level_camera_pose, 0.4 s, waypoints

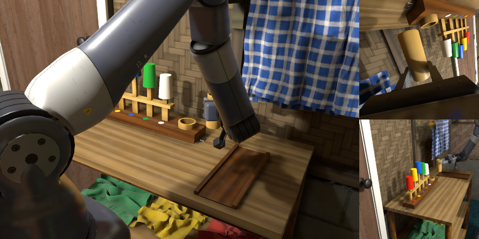R 112 306 839, -15 11 98, -99 1 -16, 44. Base. Camera 466, 1 40 92, 100 -2 0
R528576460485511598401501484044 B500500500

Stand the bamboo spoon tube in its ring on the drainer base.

R514576475471510595404501471039
